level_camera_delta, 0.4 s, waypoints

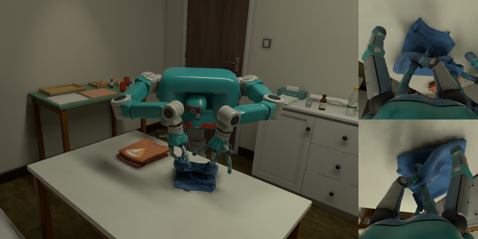R 21 550 1075, 16 99 0, 87 -14 47, 0, tips 0 -7 125, 76 0 122, 0 7 127, -75 0 122. L 153 552 1047, -22 97 5, -44 -5 -90, 0, tips 0 4 123, 76 0 121, 0 -8 121, -85 0 118. Base. Camera 655, 1 33 94, 100 -3 0

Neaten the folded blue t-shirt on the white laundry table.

R500524488501499500499t500525483i500500500m500462471r499500500 L500522492502498498500t500477483i500500500m500527479r499500500
